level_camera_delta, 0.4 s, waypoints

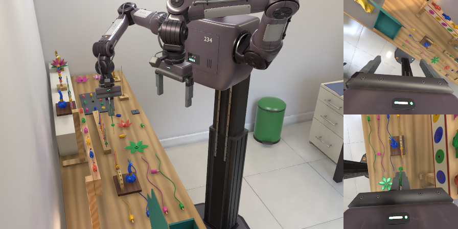R -271 812 1419, 11 93 -36, -95 0 -30, 4. L 7 524 1020, 0 100 0, -73 0 68, 110. Base. Camera 1083, 0 50 87, 100 0 0

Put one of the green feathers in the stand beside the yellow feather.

R519534414500500500496 L500500500500500500500 B500500500
